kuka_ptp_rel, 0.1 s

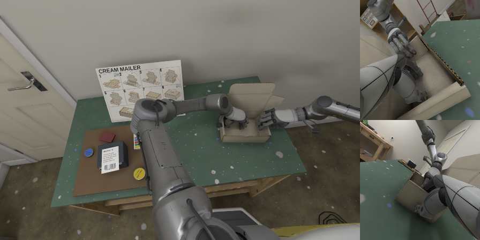R joints 40 57 -57 98 130 -40 -77, 555 -145 35, 4 47 -88, 7 88 47, 18, tips 17 39 133, 25 73 135, 6 74 134, -11 74 131. L joints 71 37 -98 76 -55 30 110, 586 -4 19, 9 -2 -100, 7 100 -1, 44, tips 14 -22 134, 25 -82 135, 6 -82 135, -11 -83 131. Torso joints 797. Base. Camera 133 251 823, 54 3 -84, -4 -100 -6

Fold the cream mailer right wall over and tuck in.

R: PTP_REL {A1 -1.13, A2 -1.14, A3 1.16, A4 -2.26, A5 2.20, A6 -1.21, A7 -3.09}
R: GRIP(3.1)
L: PTP_REL {A1 -0.17, A2 -0.10, A3 0.09, A4 -0.27, A5 0.10, A6 0.10, A7 -0.25}
L: GRIP(44.9)
SET_torso({t1 0.9})
